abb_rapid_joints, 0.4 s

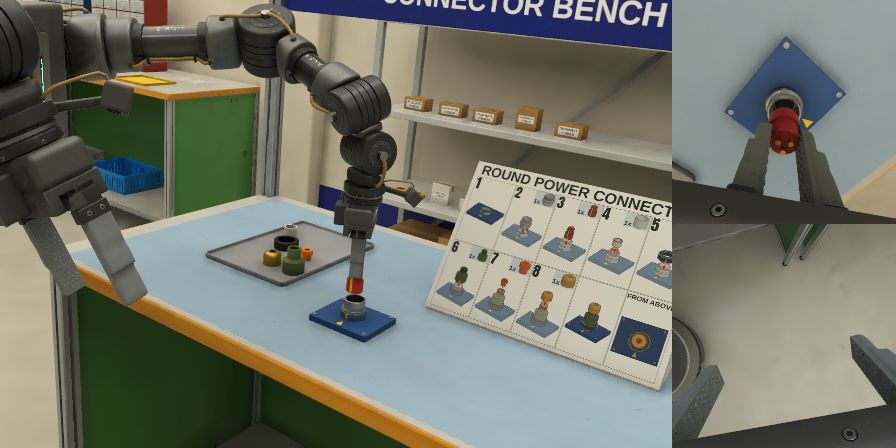R joints 1 117 15 143 -63 6 -73, 385 -428 304, 42 2 -91, 66 -69 30, 110. L joints 100 8 -121 65 -66 21 -39, 632 147 105, 0 0 -100, -13 -99 0, 23. Torso joints 850. Base. Camera 575 -962 551, 1 95 -32, 100 1 8
T_ROB_R: MoveAbsJ [1.2,116.9,14.8,142.8,-62.7,6.4,-73.3], vmax, fine, tool0;
T_ROB_R: g_MoveTo 110.0;
T_ROB_L: MoveAbsJ [99.6,7.8,-121.0,65.2,-66.4,20.8,-38.6], vmax, fine, tool0;
T_ROB_L: g_MoveTo 22.5;
Set_torso [849.9];
Set_base [0.0,0.0,0.0];

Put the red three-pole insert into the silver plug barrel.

T_ROB_R: MoveAbsJ [1.4,116.7,14.6,142.7,-62.9,6.5,-73.5], vmax, fine, tool0;
T_ROB_L: MoveAbsJ [98.6,6.9,-121.7,63.6,-65.7,21.0,-40.0], vmax, fine, tool0;
T_ROB_L: g_MoveTo 13.8;
